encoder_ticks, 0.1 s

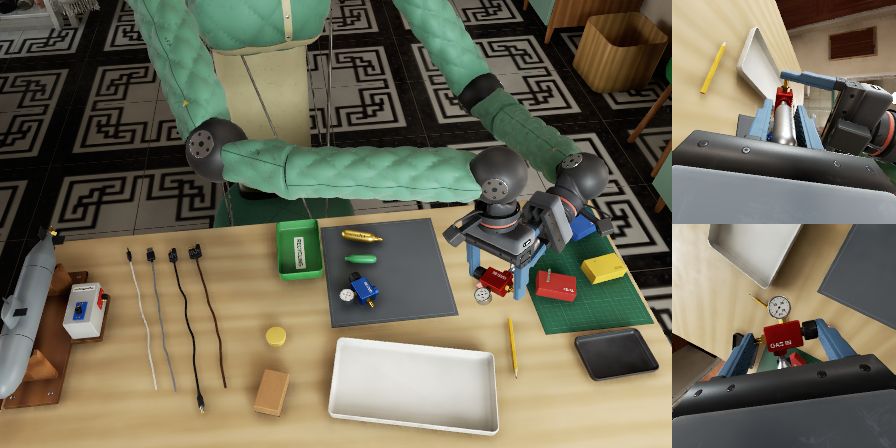R joints 64 -6 -62 65 -139 91 122, 901 272 129, 28 7 -96, -85 -44 -28, 82. L joints 24 31 -7 92 -92 63 -165, 886 316 143, 53 -79 -30, -16 -45 88, 31. Torso joints 695. Camera 1373 -118 920, -64 15 -76, 24 97 -2
2778,1984,1341,2790,462,3084,3433,82,2324,2400,1974,3099,999,2760,174,31,695

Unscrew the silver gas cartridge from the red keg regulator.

2778,1984,1341,2791,463,3084,3433,72,2324,2400,1974,3099,1000,2761,175,0,695
